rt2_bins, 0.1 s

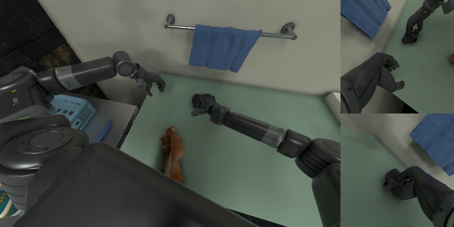R 538 60 26, 31 17 -93, 81 47 36, 5, tips 17 40 123, 22 61 126, 4 60 125, -13 56 123, -28 56 110. L 431 298 132, 0 0 -100, -84 54 0, 46, tips 15 -16 124, 21 -77 125, 4 -77 125, -13 -78 121, -28 -80 109. Base. Head 26 54. Camera 73 34 578, 50 25 -83, 43 -90 -1

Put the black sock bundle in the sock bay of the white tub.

0 128 128 130 128 128 128 255 128 128 128 128 128 128 128 128 128 128 128 128 128 128 128 128 128 128 128 128 128 133 128 128 128 128 128 128 128 128 128 128 128 128 128 128 128 128 128 128 128 128
